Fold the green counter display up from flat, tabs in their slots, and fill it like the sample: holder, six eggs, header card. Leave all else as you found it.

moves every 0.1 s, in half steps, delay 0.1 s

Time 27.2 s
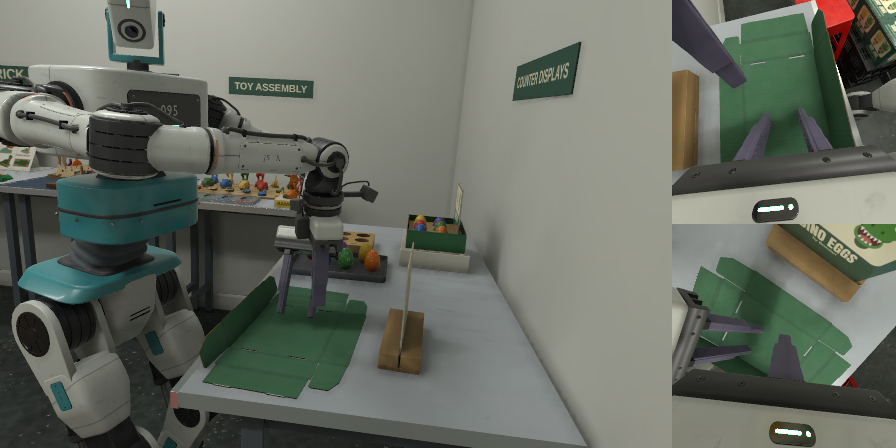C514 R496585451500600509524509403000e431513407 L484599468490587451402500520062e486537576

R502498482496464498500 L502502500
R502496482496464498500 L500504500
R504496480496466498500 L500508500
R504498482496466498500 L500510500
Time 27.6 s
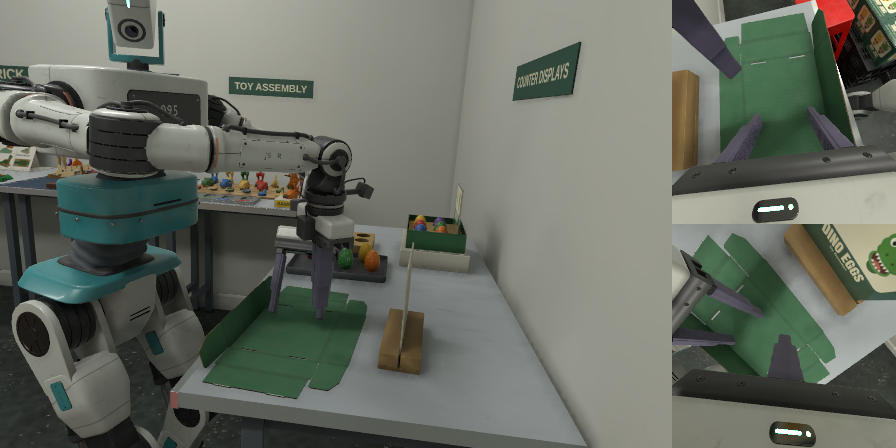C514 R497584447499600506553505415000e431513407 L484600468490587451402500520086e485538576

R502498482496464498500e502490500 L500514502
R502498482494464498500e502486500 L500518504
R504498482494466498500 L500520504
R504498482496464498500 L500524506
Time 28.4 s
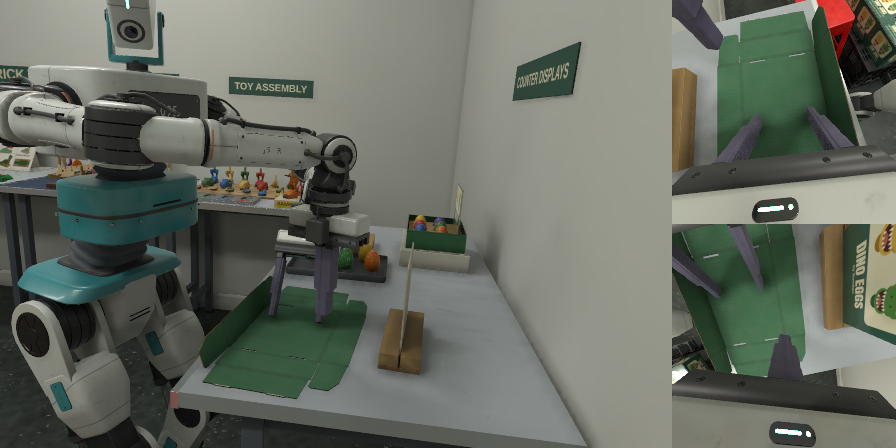C514 R500583435500600500590500456000e431511406 L484602468489586449402500520085e485539577

R524502434500466500500
R524504434500466500500
R518510456500476500500
R510516480498488498500
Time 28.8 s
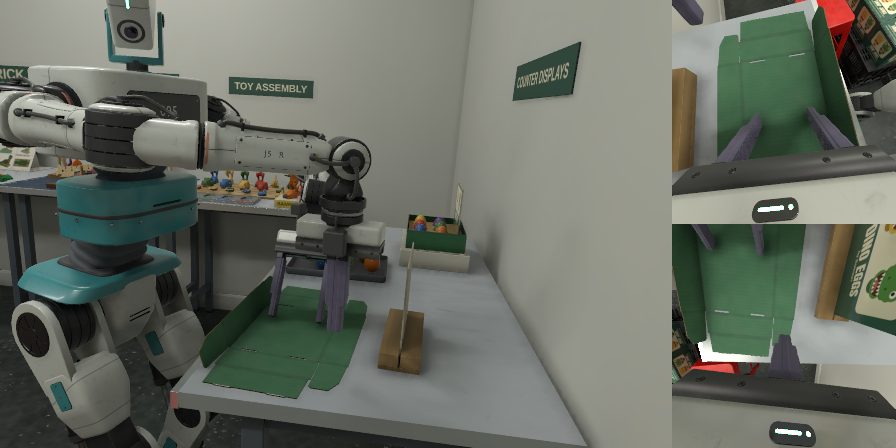C514 R504584422499600501597501478000e431512406 L484602468489586449402500520085e485539577

R506512492498496498500
hold
hold
hold
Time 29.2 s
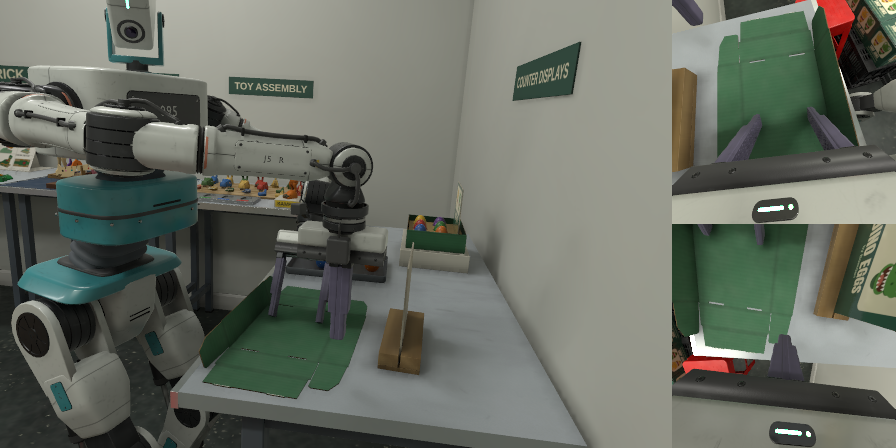C514 R504585421500600500598500480000e431512406 L484602468489586449402500520085e485539577

hold
R502502510500516500500 L500506504e502492494
R502500520502532500500 L502488500504500500460e506484492
R500500524502536500500 L502484498502500500460
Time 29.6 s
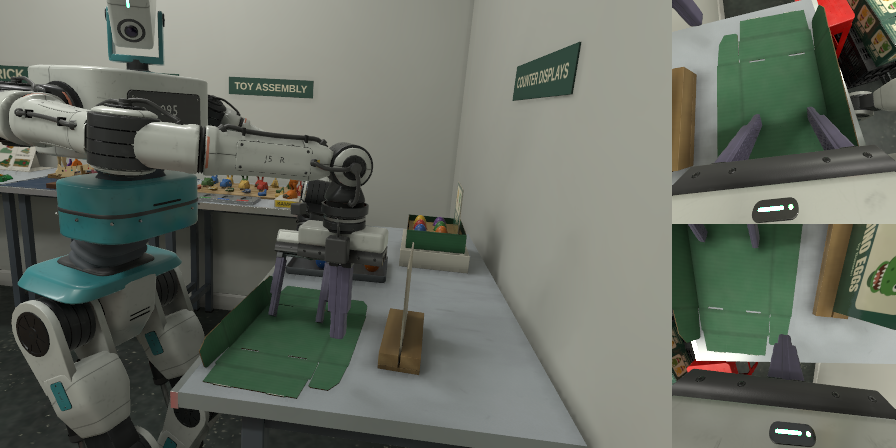C514 R505585423500600500595500468000e431512407 L484601468489586451402499520086e485537577

R500498522500538498500 L500490498500500498460
R500498522500538498500 L500496500
R500500522502538500500 L500498500500502500460
R500500524502536500500e502492504 L500500500500500500470
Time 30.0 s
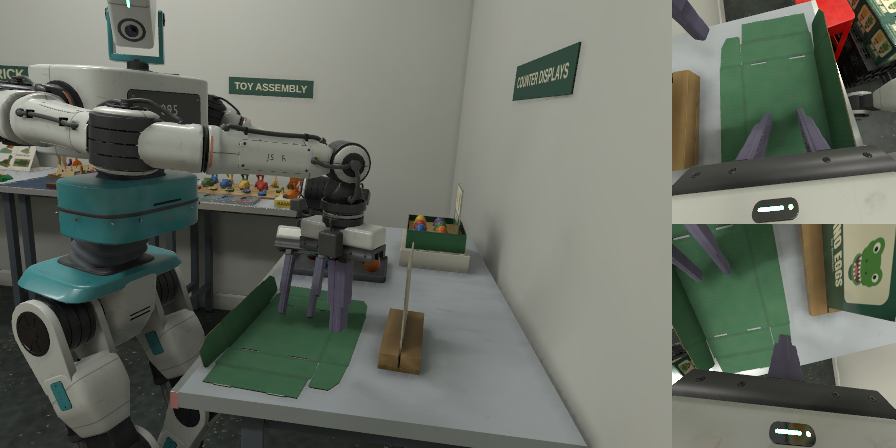C514 R505585428501600501581499442000e432512407 L484599468490587451402500521046e486537576

R500498524500536498500 L500504500500500500500
R502498522500538498500 L500508500
R502498522502538498500 L500510500
R500500522502536500500 L500514502
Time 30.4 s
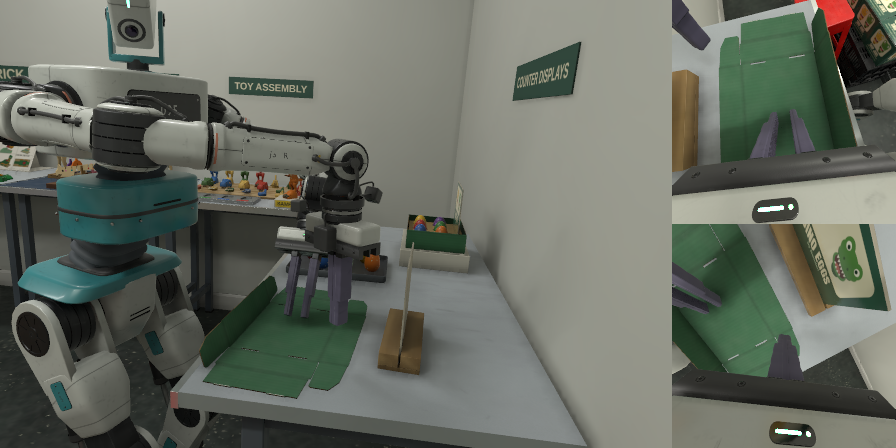C514 R505585433503600500564499423000e432511408 L484600468490587451402500521017e486537576

R500500522502536500500 L500518504
R500498522502538498500 L500520504
R500500522500538498500 L498526504
R502502522500536500500
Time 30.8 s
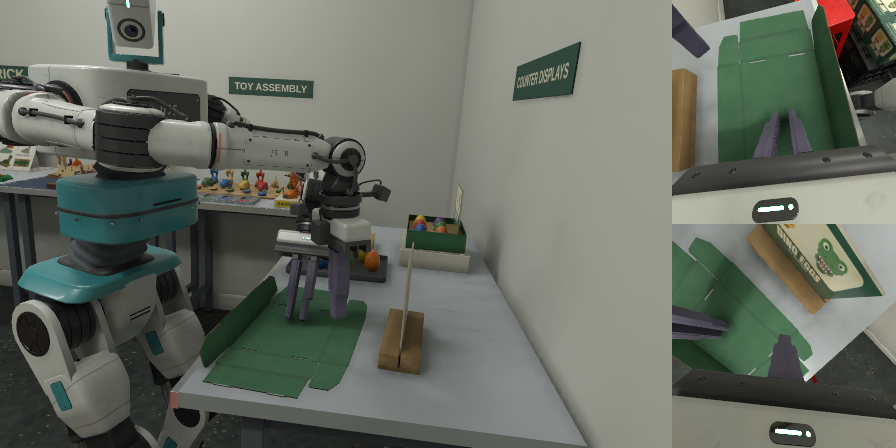C514 R505584438504600500536499407000e433512409 L484602468490586450402501521018e485538577

R502502522502536500500
R502500520502538500500
R502500522502538500500e504496508
R504502522502536498500e506496508
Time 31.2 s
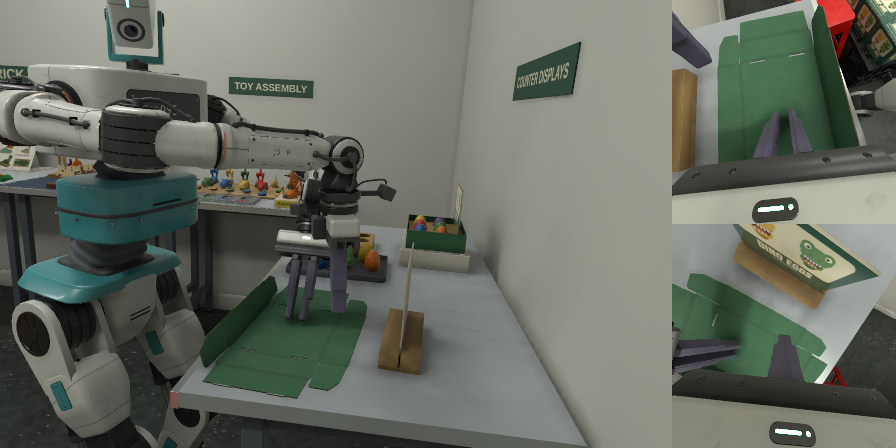C514 R505584444505600500508500400000e434512411 L484602468490586450402501521018e485538577

R510508520500534498500e508498514
R526524522500524500500
R544538524
R554550526500502500500
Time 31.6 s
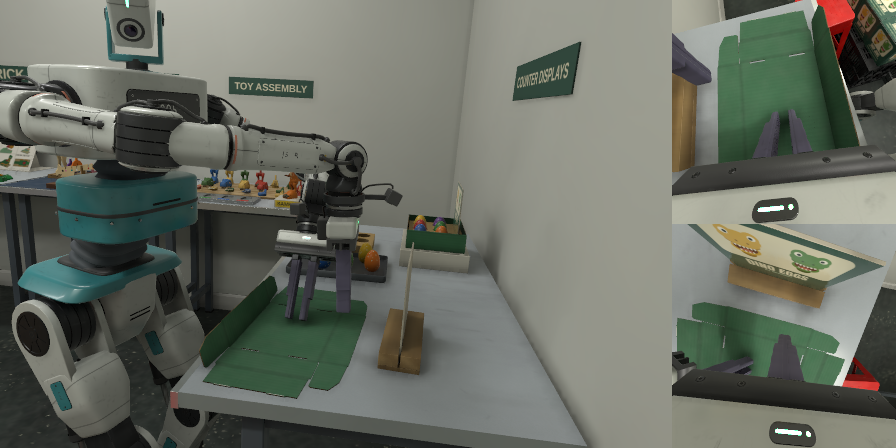C514 R508587448505600499490500400000e437512415 L484602468490586450402501521018e485538577

R558554524
R546560518
R530560510
R518544504
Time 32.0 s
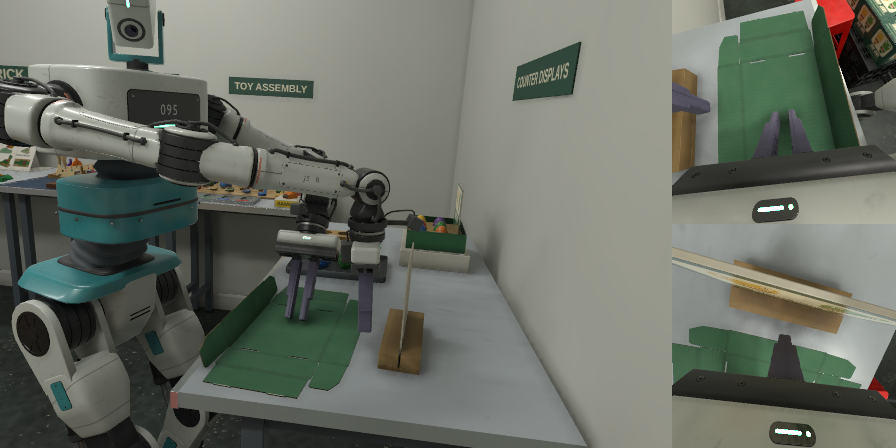C514 R519601453505600499490500401000e443521439 L484602468490586450402501521018e485538577

R508524502
R498510500 L500526504
R488506500 L502526504
R484506502 L504526504
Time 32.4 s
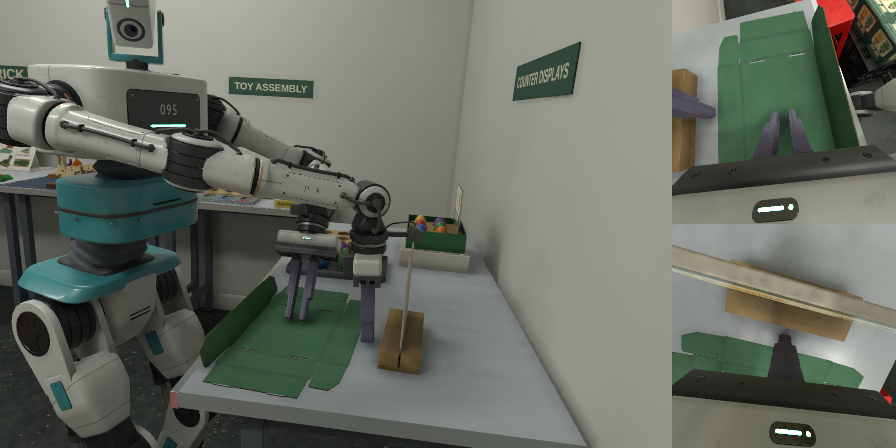C514 R519603453506600499490499401000e443522438 L484602468490586450402501521018e485538577

R486504502502500502500 L506526502
R490500502512500502500
R490494502522500502500
R490494502530502500500
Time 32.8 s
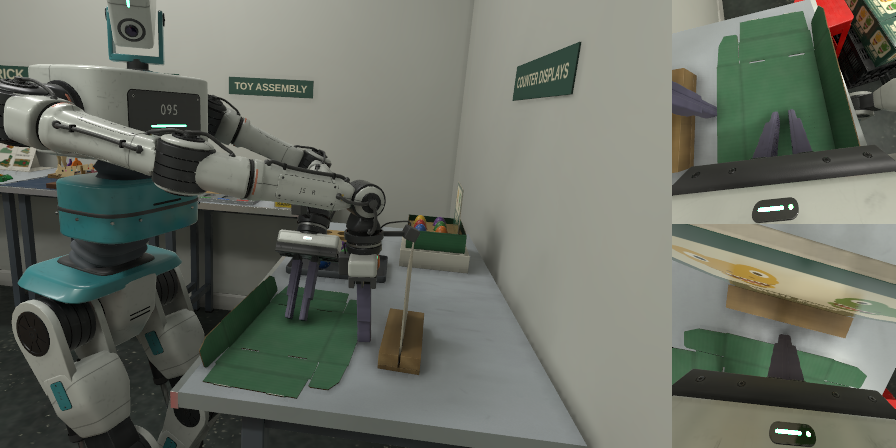C514 R518602454508599507489508401000e441523430 L484602468489586450402500521018e485538577

R490496502532504500500
R488496500524514502500e482504456
R494492498514526500500
R496484498506522500500
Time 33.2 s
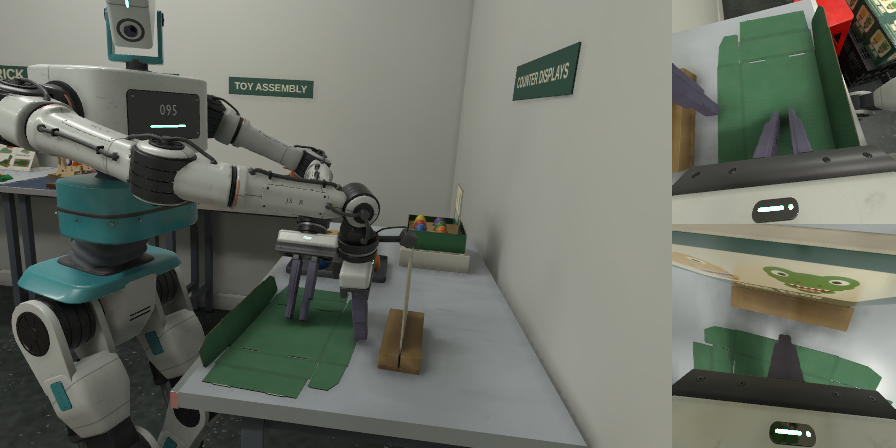C514 R516601454511597523478525406000e437524420 L484602468489586450402500521018e485538577

R494478500
R490474498502496502500 L504526504
R484474496502488502500 L502526504
R476476494500490502500
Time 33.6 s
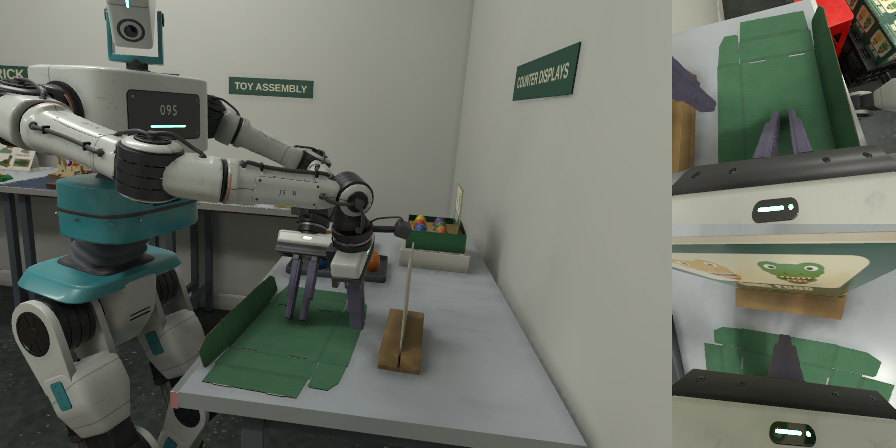C514 R514596453511596524477526406000e435523416 L484602468489586450402500521018e485538577

R470480494500496504500
R466490494502498506500
R462502494502498506500
R458512496
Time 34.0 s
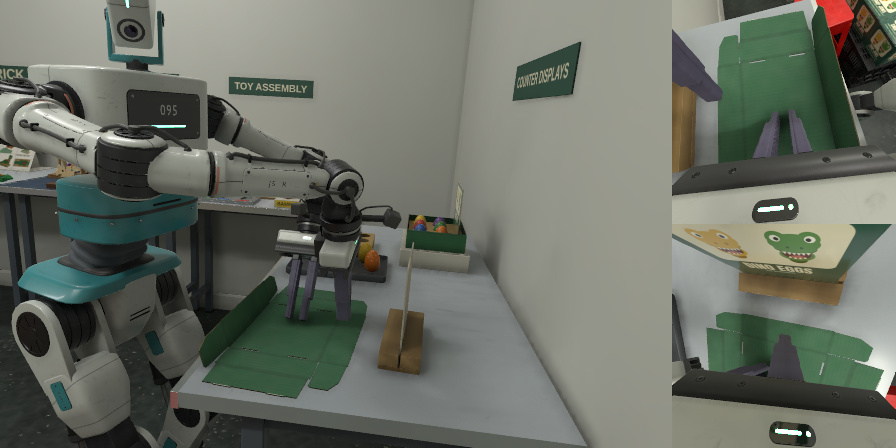C514 R506592452508597525480526405000e431521408 L484602468489586450402500521018e485538577

R456520500502500504500
R462526504e482506478 L500526504
R472530504
R482530502500500502500 L498526504
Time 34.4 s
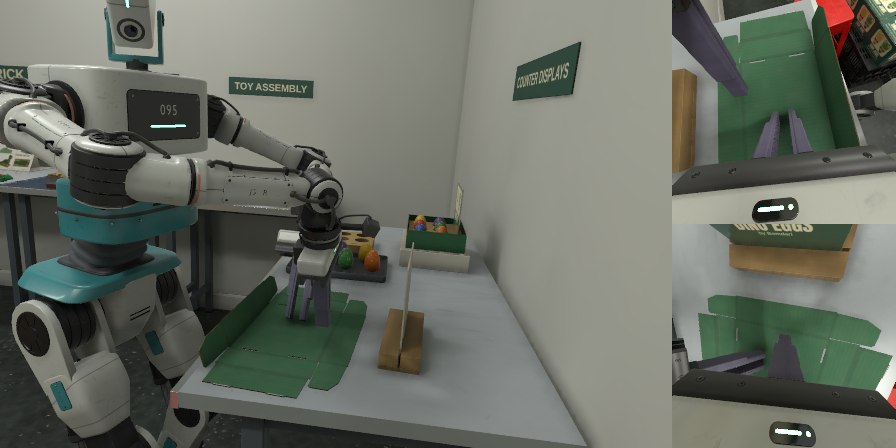C514 R497597453506597525480526406000e426523402 L484602468489586450402501521018e485538577

R488530502
R496522500
R502508502
R516472512
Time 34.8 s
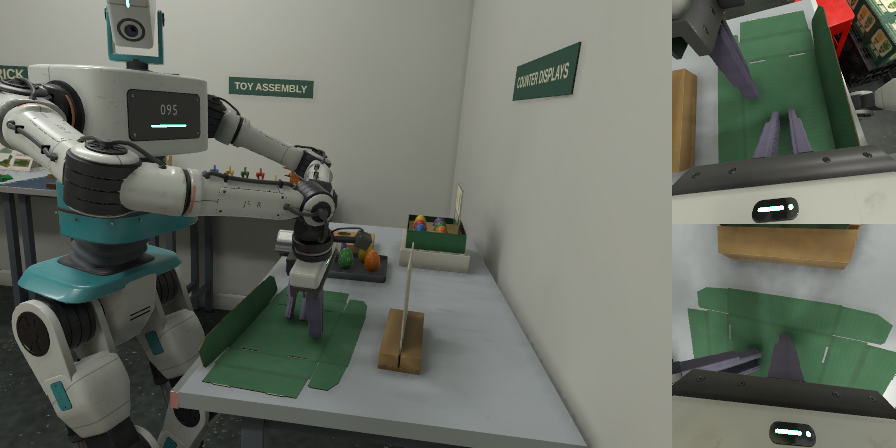C514 R495601453506597525480526406000e426525402 L484602468490586450402501521018e485538577

R528436522498498500500
R510434520488498502500
R482450510476496506500
R480470498480484504500
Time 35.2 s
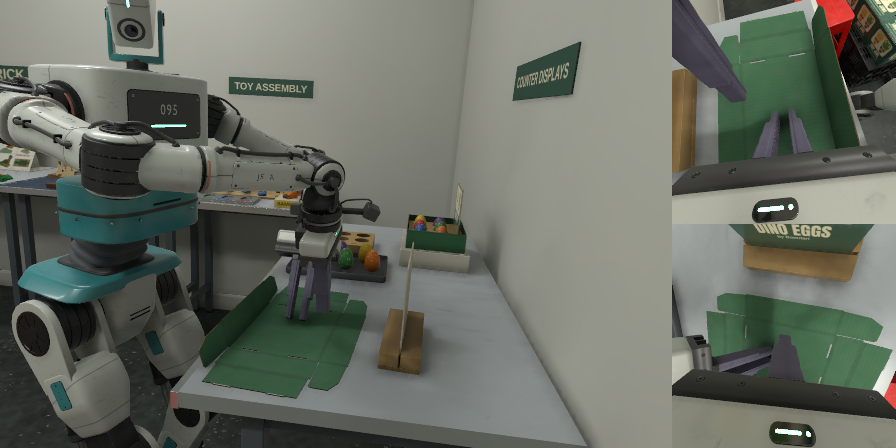C514 R496588457504599516481516403000e430517406 L484602468490586450402501521018e485538577

R494488490490472500500
R500500490498478500500
R502502494
hold
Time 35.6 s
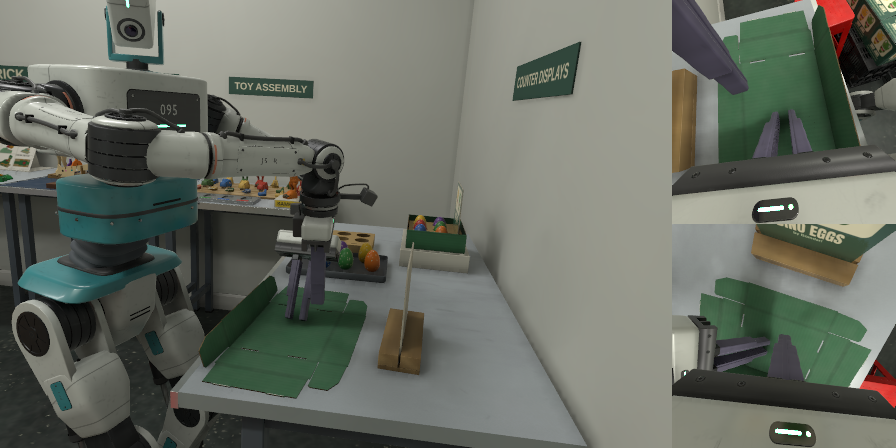C514 R495586456502599512495512401000e431516407 L484602468490586450402501521018e485538577

hold
hold
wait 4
R502502492498484500500e500492500 L500506502
R504500484496468498500e504486502 L500488500504498502540
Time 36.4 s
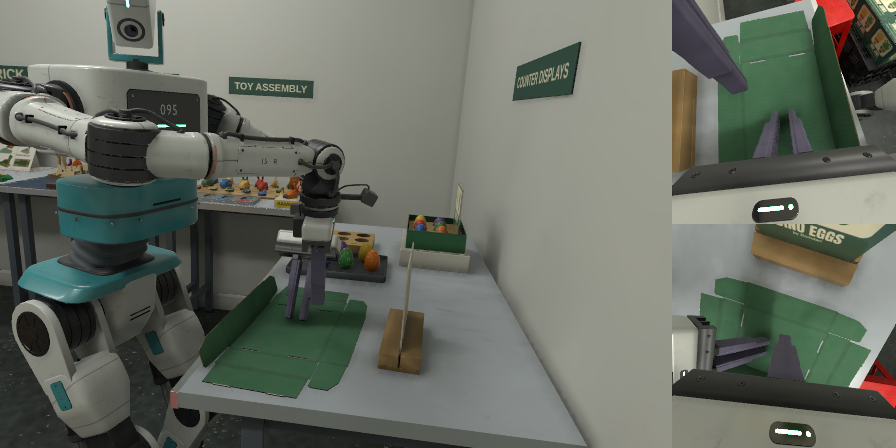C514 R495586455502599512496512401000e431516407 L484602468490586450402501521018e485538577

R504496482496464498500e500492500 L500484498502498500540
R500496484496464498500e500496500 L500488498500500498540
R502498482496464498500 L500496500500500500540
R504498482496466498500 L500500500500500500533
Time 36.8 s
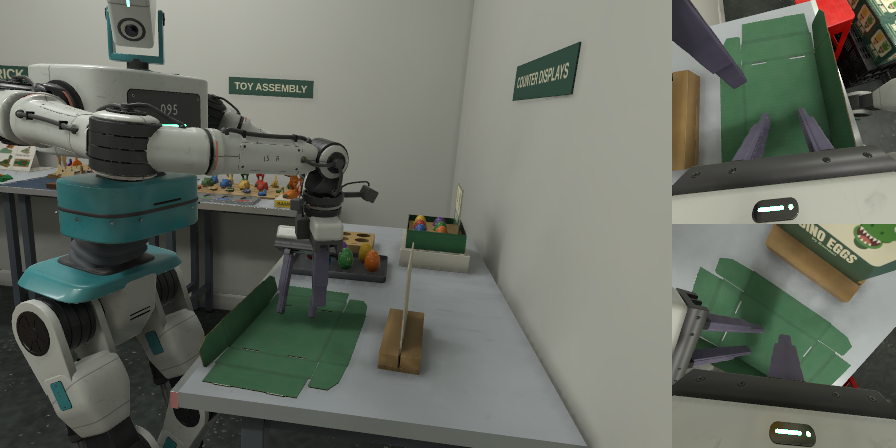C514 R496586451500600509524509403000e431514407 L484599468490587451402500521064e486537576

R504496482496466498500
R502496482494464498500 L500502500
R502498482494464498500 L500508500
R502498482496466500500 L500512500
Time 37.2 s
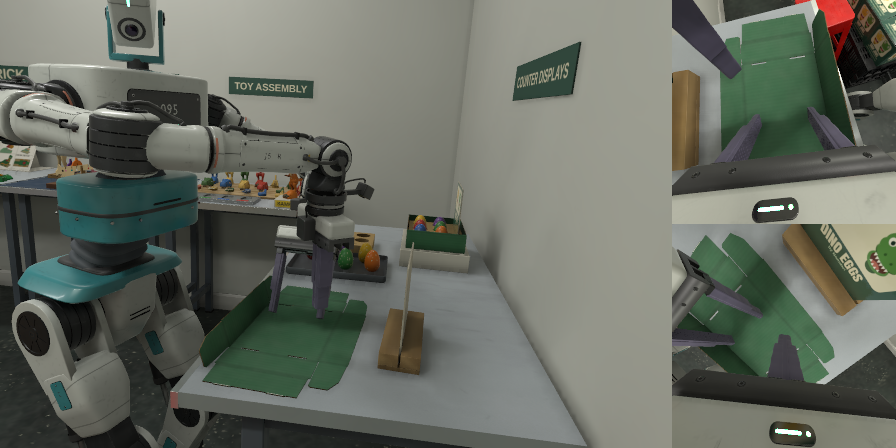C514 R497585447499600506550505413000e431513407 L484599468490587451402500521086e486537576

R504498482496466500500 L500516500
R504496484496464498500 L500518502
R502496482496464498500 L498520504
R504498480496464498500 L498526506
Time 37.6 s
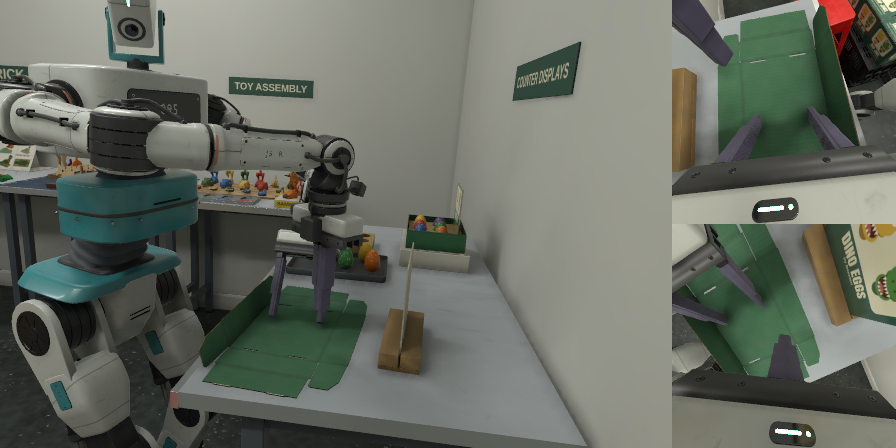C514 R497584443499600502574502433000e431512407 L484602468490586450402500521086e485538577

R508500472496466498500
R512500462498466498500e498494494
R518502450498464500500e498490496
R522502440500464500500
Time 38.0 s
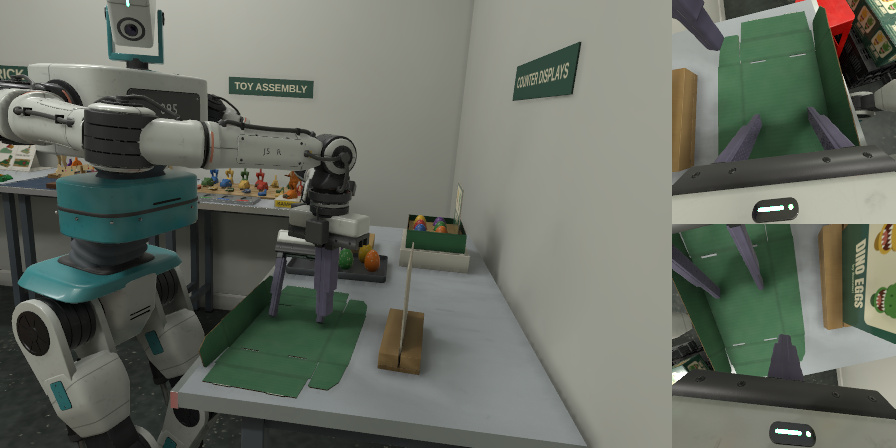C514 R499583436500600500588500452000e431511406 L484602468490586450402500521086e485538577

R524500432500464500500
R524502434500466500500
R516512456500476500500
R510516480498488500500
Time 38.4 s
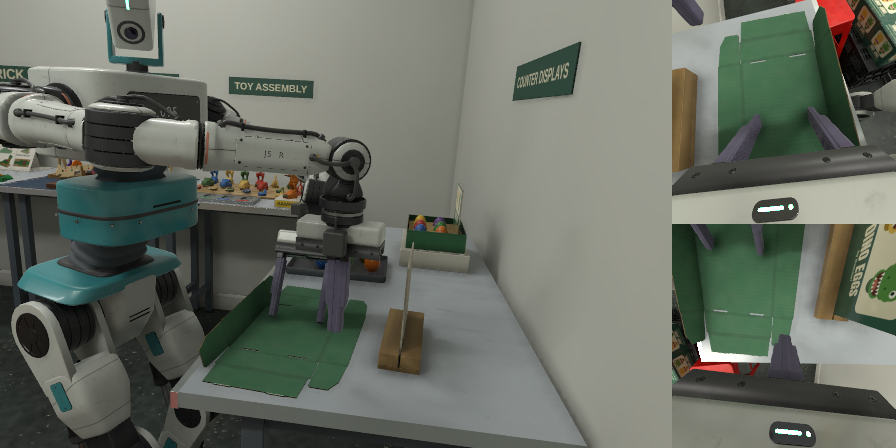C514 R504584422500600501597500478000e431512406 L484602468489586450402500521086e485539577

R506512492
hold
hold
hold
hold
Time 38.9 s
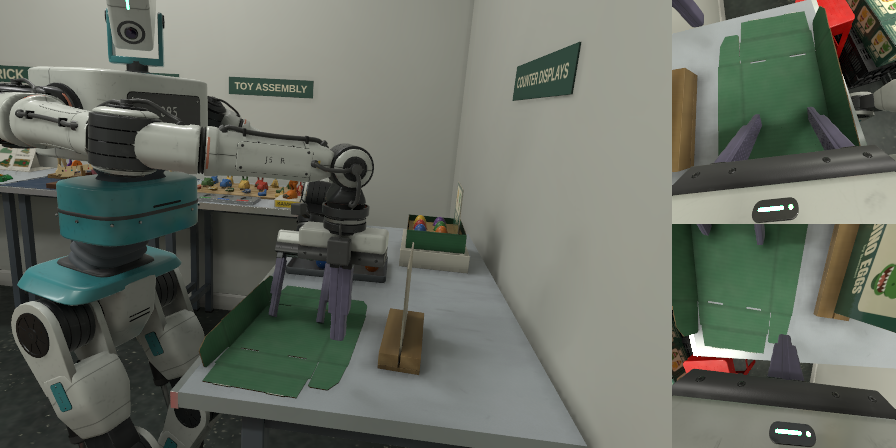C514 R505586421500600500598500479000e431512407 L484602468489586449402500521086e485539577

R502500510502516500500 L498506504e502490494
R502500520502532498500 L500488502504502500460
R500500524500538498500 L500484500502502500460
R498498522500538500500 L500490500500500498460
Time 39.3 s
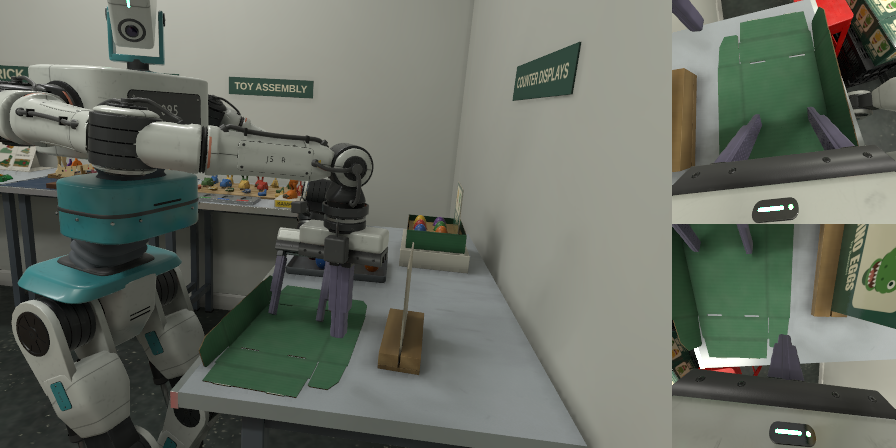C514 R505586424501600500593499464000e431512407 L484600468489586451402500521086e486537576

R500498524502536500500 L500496500500500500460
R500500524502536498500 L502498500500500500463
R500500522500538498500 L500500498
R500498522500538498500 L500504500
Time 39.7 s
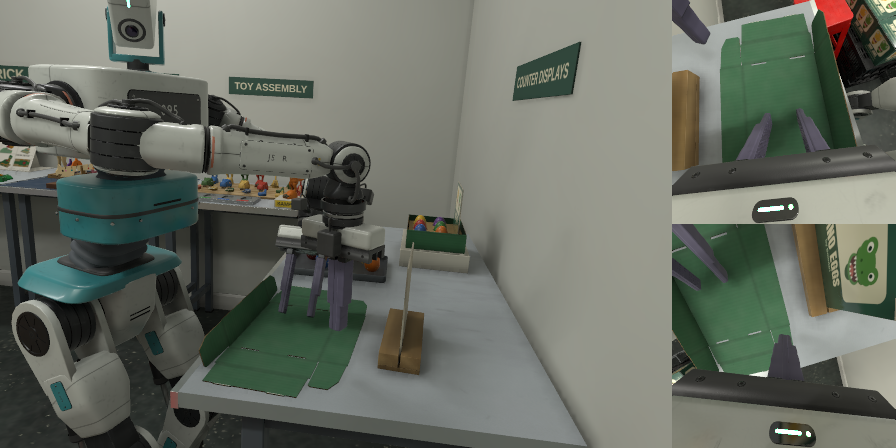C514 R505585429502600500577499436000e432512407 L484599468489587451402500521030e486537576

R500498524502536500500 L500508500
R500500524502536500500 L500512500
R500500522502538498500e502494502 L500516502
R500500522502538498500 L500518504
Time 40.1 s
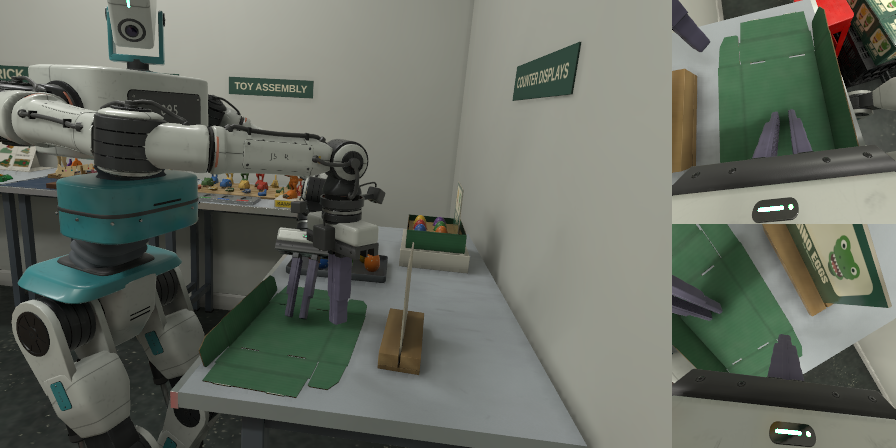C514 R505585435503600501555499417000e432512408 L484602469489587451402500521018e485537576

R500498522500538500500 L500520504
R500500524500536500500 L500526504
R502500522502536498500 L500528504
R502502520502538498500
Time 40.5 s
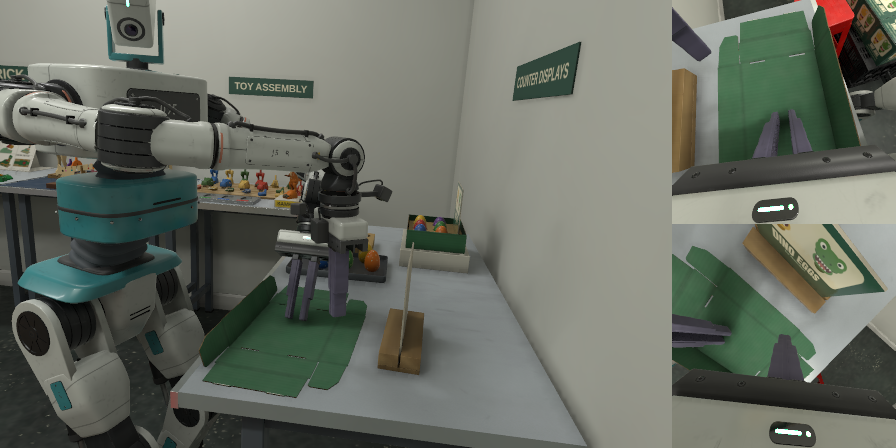C514 R504584440505600500529499404000e433512409 L484602469489586450402501522018e485538577

R502502520502538500500
R502500522502536500500
R506502522502536500500
R512508522500534500500
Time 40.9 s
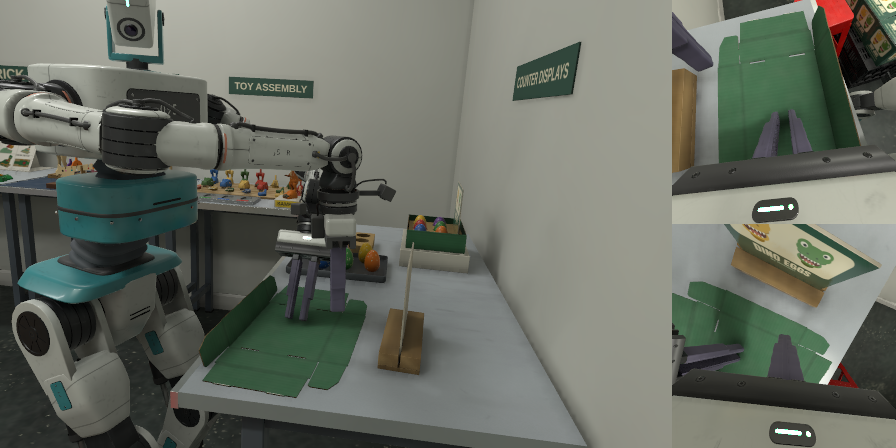C514 R505584445505600500500500400000e434513412 L484602469489586450402500522018e485538577

R526524522500524500500e520506536
R544540524e526516556
R556548524500502500500e532522578
R560554524
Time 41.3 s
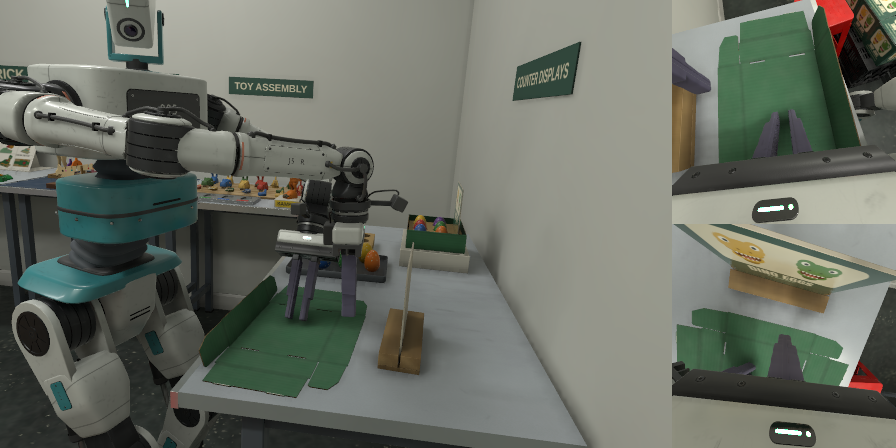C514 R513592450505600499489500401000e440516424 L484602469489586450402500522018e485538577

R548560518500500498500
R530562510
R516544502
R506522500
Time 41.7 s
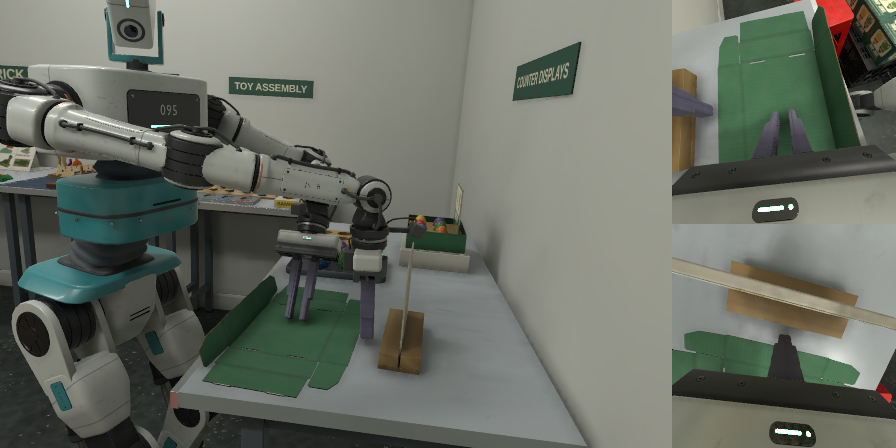C514 R519603453505600499489500401000e443522441 L484602469489586450402500522018e485538577

R498510500 L502528504
R488506502 L504528504
R484506502 L506528502
R484506502502500502500 L508528502
